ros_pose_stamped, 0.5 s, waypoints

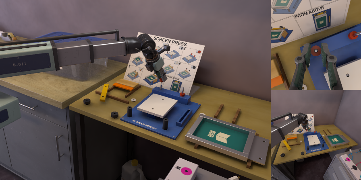R 717 -473 113, 50 -19 -84, -33 -94 1, 22. Base. Camera -399 -952 644, 78 44 -45, 51 -86 4
pose: {position: {x: 0.7166, y: -0.4731, z: 0.1131}, orientation: {x: 0.946, y: -0.162, z: 0.275, w: 0.051}}
gripper: {position: 0.0218}
base: {forward: 0.0000, left: 0.0000, turn_left: 0.000}

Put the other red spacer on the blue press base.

pose: {position: {x: 0.7166, y: -0.4733, z: 0.0904}, orientation: {x: 0.947, y: -0.161, z: 0.272, w: 0.052}}
gripper: {position: 0.0000}
base: {forward: 0.0000, left: 0.0003, turn_left: 0.000}
